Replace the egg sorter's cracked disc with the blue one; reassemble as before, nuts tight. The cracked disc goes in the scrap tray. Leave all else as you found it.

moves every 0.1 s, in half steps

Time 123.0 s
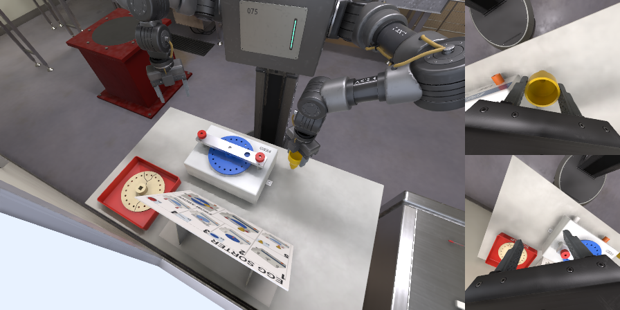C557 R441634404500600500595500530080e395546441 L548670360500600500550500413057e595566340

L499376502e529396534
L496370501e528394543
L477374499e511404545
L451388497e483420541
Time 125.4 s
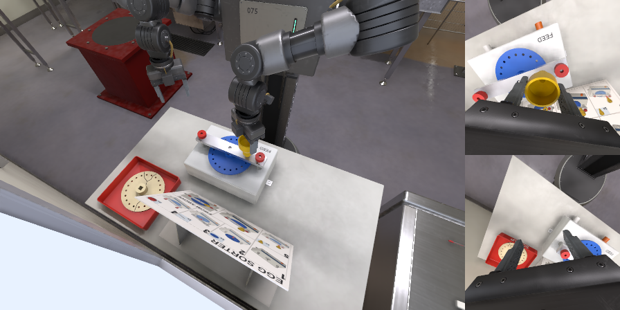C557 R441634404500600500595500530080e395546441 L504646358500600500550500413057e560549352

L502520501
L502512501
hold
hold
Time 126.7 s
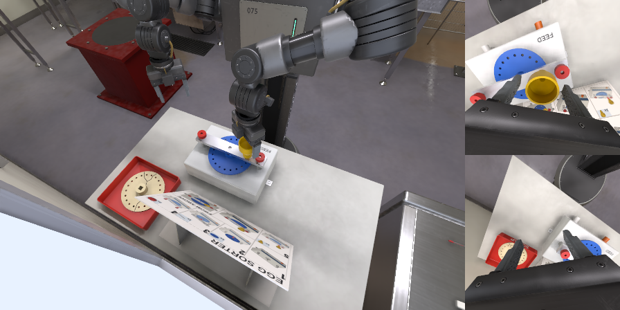C557 R441634404500600500595500530080e395546441 L504646358500600500550500413082e561549352

L511412499
L540412498e553436519
L583438495e589450505
L611464493e609468495
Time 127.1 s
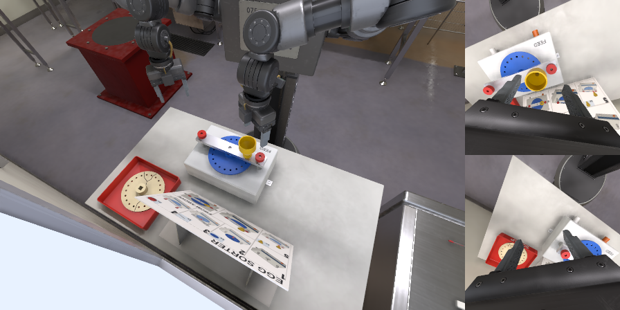C557 R441634404500600500595500530080e395546441 L513630357500600499550500413082e572538355

L616482493
L597490493
L564494495
L534496498
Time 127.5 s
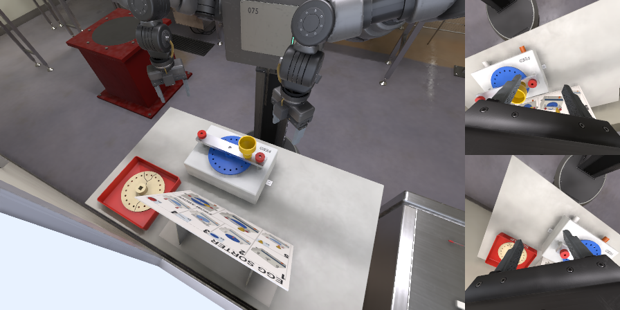C557 R442634404500600500595500530080e395546441 L533627356499600500550500413082e592536354

L515500500
hold
L503500499
hold
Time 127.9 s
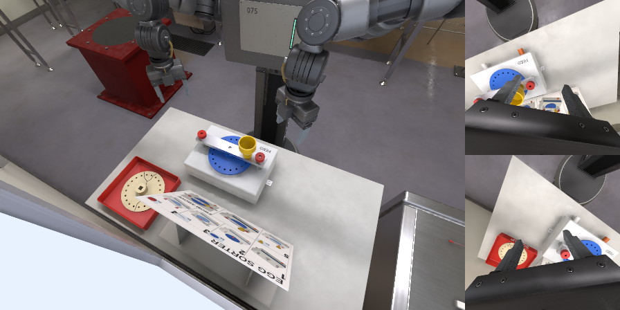C557 R441634404500600500595500530080e395546441 L535627356500600500550500413082e594536354

hold
hold
hold
hold
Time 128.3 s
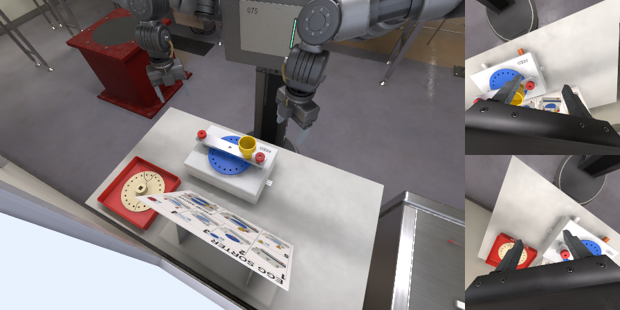C557 R441634404500600500595500530080e395546441 L535627356500600500550500413082e594536354

hold
L500500500
hold
hold
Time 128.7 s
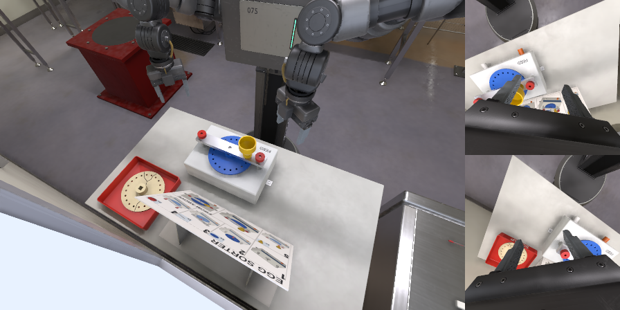C557 R441634404500600500595500530080e395546441 L535627356500600500550500413082e594536354

hold
hold
hold
hold
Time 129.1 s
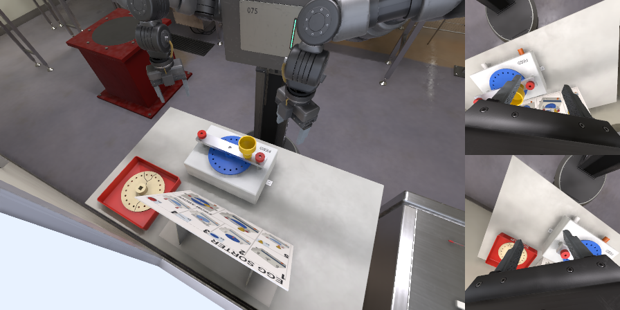C557 R441634404500600500595500530080e395546441 L535627356500600500550500413082e594536354

done
